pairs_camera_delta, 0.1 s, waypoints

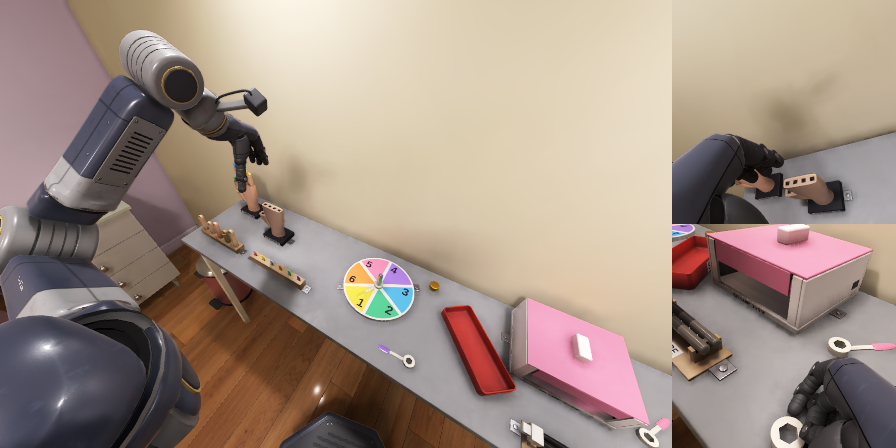R 602 541 384, -49 59 64, 13 -67 73, 24, tips 16 20 106, 17 73 107, 7 44 74, -10 40 66, -21 39 59. L -187 -116 506, 0 73 68, -14 68 -72, 96, tips 15 12 123, 21 -106 124, 4 -106 125, -13 -107 122, -28 -104 102. Base. Camera 655, 0 -73 -68

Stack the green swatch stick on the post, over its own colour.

R: position x=+0 y=+0 z=+0 rotation rx=+0.5 ry=+0.0 rz=+0.0 grip=-8 thumb thumb_x=+0 thumb_y=+4 thumb_z=+0 index index_x=+0 index_y=-7 index_z=+0 middle middle_x=+0 middle_y=+0 middle_z=+0 ring ring_x=+0 ring_y=+0 ring_z=+0 little little_x=-1 little_y=+0 little_z=+0 | L: position x=+1 y=+0 z=+0 | base forward=+0 left=+1 turn_left=+0.0
